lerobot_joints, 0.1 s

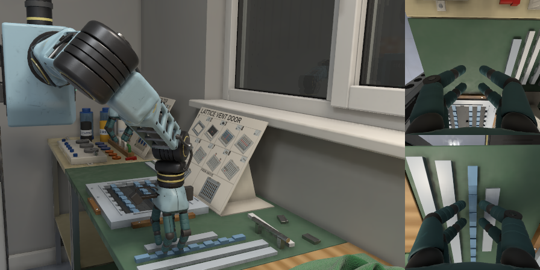R joints 32 93 -73 133 62 -59 -42, 272 -338 32, 0 0 -100, -1 100 0, 21, tips 19 -19 131, 19 19 131, -19 19 131, -19 -19 131. L joints 83 93 -97 125 -98 78 33, 350 375 135, 0 0 -100, 100 1 0, 22, tips 19 19 131, 19 -19 131, -19 -19 131, -19 19 131. Torso joints 688. Base. Camera -34 -1079 421, 45 87 -18, 89 -45 3
{"right_j1.pos": 31.6, "right_j2.pos": 93.0, "right_j3.pos": -72.6, "right_j4.pos": 132.7, "right_j5.pos": 61.7, "right_j6.pos": -59.2, "right_j7.pos": -42.4, "right_grip.pos": 19, "right_thumb_x.pos": 18.6, "right_thumb_y.pos": -18.8, "right_thumb_z.pos": 130.6, "right_index_x.pos": 18.6, "right_index_y.pos": 18.7, "right_index_z.pos": 130.7, "right_middle_x.pos": -18.6, "right_middle_y.pos": 19.0, "right_middle_z.pos": 130.6, "right_ring_x.pos": -18.6, "right_ring_y.pos": -19.0, "right_ring_z.pos": 130.6, "left_j1.pos": 83.4, "left_j2.pos": 92.8, "left_j3.pos": -97.3, "left_j4.pos": 124.5, "left_j5.pos": -97.5, "left_j6.pos": 78.5, "left_j7.pos": 33.1, "left_grip.pos": 20, "left_thumb_x.pos": 18.5, "left_thumb_y.pos": 19.2, "left_thumb_z.pos": 130.6, "left_index_x.pos": 18.6, "left_index_y.pos": -19.0, "left_index_z.pos": 130.9, "left_middle_x.pos": -18.6, "left_middle_y.pos": -18.7, "left_middle_z.pos": 130.8, "left_ring_x.pos": -18.6, "left_ring_y.pos": 18.9, "left_ring_z.pos": 130.8, "t1.pos": 688.2, "forward.pos": 0.0, "left.pos": 0.0, "turn_left.pos": 0.0}

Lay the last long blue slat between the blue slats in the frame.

{"right_j1.pos": 30.3, "right_j2.pos": 90.8, "right_j3.pos": -73.7, "right_j4.pos": 130.4, "right_j5.pos": 59.1, "right_j6.pos": -57.8, "right_j7.pos": -41.6, "right_grip.pos": 19, "right_thumb_x.pos": 18.6, "right_thumb_y.pos": -18.4, "right_thumb_z.pos": 130.5, "right_index_x.pos": 18.6, "right_index_y.pos": 18.2, "right_index_z.pos": 130.6, "right_middle_x.pos": -18.6, "right_middle_y.pos": 18.4, "right_middle_z.pos": 130.6, "right_ring_x.pos": -18.6, "right_ring_y.pos": -18.3, "right_ring_z.pos": 130.5, "left_j1.pos": 83.4, "left_j2.pos": 92.8, "left_j3.pos": -97.3, "left_j4.pos": 124.5, "left_j5.pos": -97.5, "left_j6.pos": 78.5, "left_j7.pos": 33.1, "left_grip.pos": 20, "left_thumb_x.pos": 18.5, "left_thumb_y.pos": 18.4, "left_thumb_z.pos": 130.6, "left_index_x.pos": 18.6, "left_index_y.pos": -19.2, "left_index_z.pos": 130.9, "left_middle_x.pos": -18.6, "left_middle_y.pos": -18.4, "left_middle_z.pos": 130.7, "left_ring_x.pos": -18.6, "left_ring_y.pos": 19.0, "left_ring_z.pos": 130.7, "t1.pos": 688.2, "forward.pos": -0.1, "left.pos": 0.0, "turn_left.pos": 0.0}
